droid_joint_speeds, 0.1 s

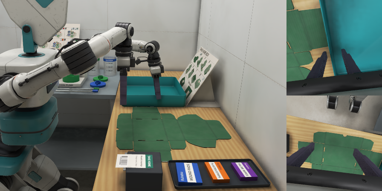R joints 120 20 -94 88 -62 97 -112, 436 -63 180, 0 0 -100, 0 100 0, 128. L joints 108 34 -108 64 -78 81 -152, 623 273 66, 16 0 -99, 1 100 0, 48. Torso joints 238. Camera 431 -1148 564, 7 94 -33, 100 -7 3

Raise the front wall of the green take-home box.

[0.00, 0.00, 0.00, 0.01, 0.00, 0.00, 0.01, 0.00, -0.03, 0.15, -0.01, 0.09, -0.04, -0.05, -0.06, 0.66, 0.000]
